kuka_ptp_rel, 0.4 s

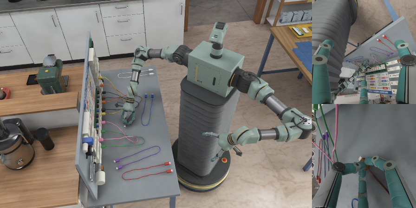R joints -11 71 -29 102 44 -15 -155, 418 -433 21, 67 23 -71, -67 -23 -71, 5, tips 0 -4 140, 14 2 144, -14 2 144. L joints 95 71 -96 122 -88 76 52, 383 230 286, -2 -53 -85, 88 39 -27, 142, tips 0 82 147, 71 -41 147, -71 -41 147. Torso joints 481. Base. Camera 1163 479 1491, -51 -43 -74, -61 79 -4

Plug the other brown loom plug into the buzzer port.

R: PTP_REL {A1 -17.76, A2 0.29, A3 23.04, A4 13.10, A5 -14.30, A6 -16.10, A7 19.12}
R: GRIP(13.6)
L: PTP_REL {A1 -0.01, A2 0.01, A3 -0.01, A4 0.05, A5 -0.02, A6 -0.04, A7 0.04}
